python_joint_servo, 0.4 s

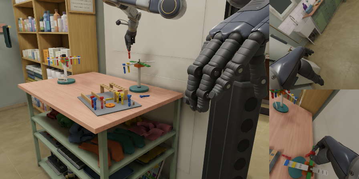R joints 44 102 105 82 -81 -50 -47, 146 -734 1099, -4 6 -100, 5 -100 -6, 2, tips 15 35 125, 16 59 126, 7 45 66, -10 41 59, -22 41 53. L joints -60 -55 117 127 77 -93 -6, 284 405 1130, 0 0 -100, -100 0 0, 96, tips 15 12 123, 21 -106 124, 4 -106 125, -13 -107 122, -28 -104 102. Torso joints 699. Base. Camera 486 626 1215, -26 -92 -28, -96 27 0
right.servo_j([0.761, 1.776, 1.836, 1.434, -1.417, -0.870, -0.816])
right.gripper.move(0.002)
right.move_thumb(0.015, 0.035, 0.125)
right.move_index(0.016, 0.059, 0.126)
right.move_middle(0.007, 0.045, 0.066)
right.move_ring(-0.010, 0.041, 0.059)
right.move_little(-0.022, 0.041, 0.053)
left.servo_j([-1.039, -0.962, 2.034, 2.225, 1.351, -1.624, -0.103])
left.gripper.move(0.096)
left.move_thumb(0.015, 0.012, 0.123)
left.move_index(0.021, -0.106, 0.124)
left.move_middle(0.004, -0.106, 0.125)
left.move_ring(-0.013, -0.107, 0.122)
left.move_little(-0.028, -0.104, 0.102)
torso.move(0.699)
base.move(0.000, 0.000, 0.000)

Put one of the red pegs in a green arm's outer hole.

right.servo_j([1.078, 1.691, 1.865, 1.011, -1.419, -0.942, -0.864])
right.gripper.move(0.000)
right.move_thumb(0.016, 0.043, 0.123)
right.move_index(0.017, 0.051, 0.124)
right.move_ring(-0.011, 0.042, 0.058)
right.move_little(-0.021, 0.040, 0.054)
left.servo_j([-1.041, -0.963, 2.034, 2.224, 1.349, -1.623, -0.102])
